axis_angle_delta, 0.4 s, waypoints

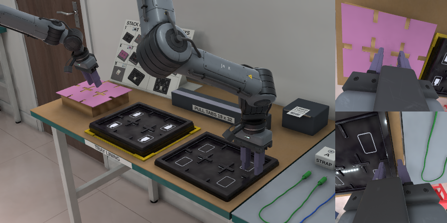R 158 -487 48, 0 0 -100, -2 -100 0, 32. L 213 325 104, 33 1 -95, 3 -100 0, 38. Base. Camera -727 -1087 732, 62 66 -42, 70 -71 -7

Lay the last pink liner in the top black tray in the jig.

right position: 0.0 -0.1 0.0; rotation: -0.99 0.10 -0.04 0.1
left position: 0.3 0.8 0.0; rotation: -0.01 -0.98 0.17 0.8
